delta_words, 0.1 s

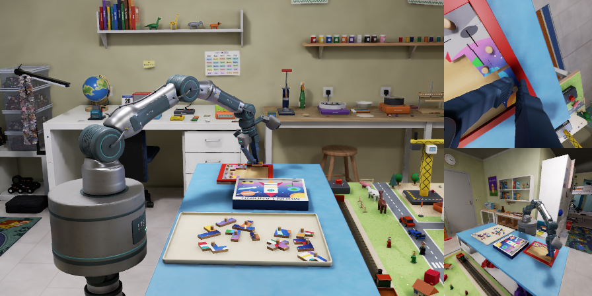R 150 625 2310, 22 96 18, 74 -28 61, 10. Base. Camera 1475, 0 24 97, 100 1 0

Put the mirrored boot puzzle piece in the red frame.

R down 4 near 1 tipaway 0 close 1 B500500500
